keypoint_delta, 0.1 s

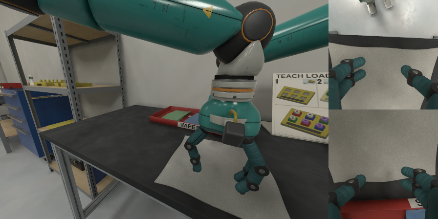R 190 175 349, -1 100 0, -88 -1 47, 59, tips 0 -39 146, 12 38 146, -12 38 146. L 105 175 177, -1 100 0, -89 -1 45, 59, tips 0 39 145, 12 -38 147, -12 -38 146. Base. Head 5 15. Camera 234, 0 26 97, 100 0 0

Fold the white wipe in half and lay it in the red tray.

R500511503506499496498501500t500500500i500500500m500500500 L499512501496500502504500498t500500500i500500500 B500500500
